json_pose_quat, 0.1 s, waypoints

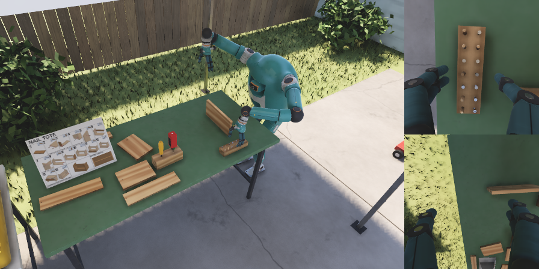R 473 -242 376, 0 0 -100, 0 100 0, 126, tips 0 -75 146, 12 74 147, -12 74 147. L 551 274 80, 25 0 -97, 1 -100 0, 84, tips 0 51 146, 12 -50 147, -12 -50 147. Base. Camera 1509 1234 1359, -43 -60 -68, -84 54 5
{"right": {"position": [0.473, -0.242, 0.376], "rotation": [0.001, -0.001, -1.000, -0.001], "gripper": 0.126, "thumb": [0.000, -0.075, 0.146], "index": [0.012, 0.074, 0.147], "middle": [-0.012, 0.074, 0.147]}, "left": {"position": [0.551, 0.274, 0.080], "rotation": [0.001, 0.992, 0.003, 0.124], "gripper": 0.084, "thumb": [0.000, 0.051, 0.146], "index": [0.012, -0.050, 0.147], "middle": [-0.012, -0.050, 0.147]}, "base": [0.000, 0.000, 0.000]}

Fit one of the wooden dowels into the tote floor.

{"right": {"position": [0.472, -0.242, 0.376], "rotation": [0.000, -0.001, -1.000, 0.000]}, "left": {"position": [0.550, 0.279, 0.046], "rotation": [0.000, 0.992, 0.001, 0.123]}}
